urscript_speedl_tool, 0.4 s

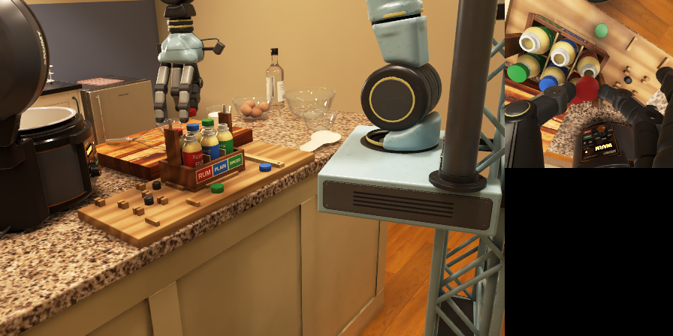R -170 234 1101, 0 100 -2, -26 -2 -96, 28, tips 0 -29 176, 30 95 175, 0 22 178, -30 94 176. Camera 470, -2 34 94, 100 5 0

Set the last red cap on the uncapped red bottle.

speedl(in_tool([-0.002, 0.004, 0.005, 0.00, -0.01, -0.02]), a=5)
rq_move(233)
set_thumb([0.000, 0.000, 0.000])
set_index([0.000, 0.000, 0.000])
set_middle([0.000, 0.000, 0.000])
set_ring([0.000, 0.000, 0.000])
